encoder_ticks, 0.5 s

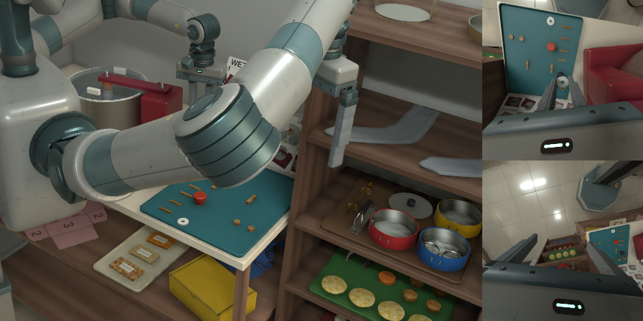R joints -1 121 29 108 -51 102 -149, 401 -452 495, 0 0 -100, 0 100 0, 128. L joints 100 33 -94 109 -82 89 -66, 564 126 227, 1 0 -100, -62 79 0, 29. Torso joints 734. Base. Camera -260 -1080 1012, 54 66 -53, 80 -60 7
2031,3429,2378,3279,1469,3208,355,128,3180,2423,982,3286,1110,3056,1292,29,734,0,0,2048

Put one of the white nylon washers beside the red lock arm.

2031,3429,2377,3280,1468,3207,355,128,3279,2538,1038,3291,1215,3167,1175,14,735,0,0,2048
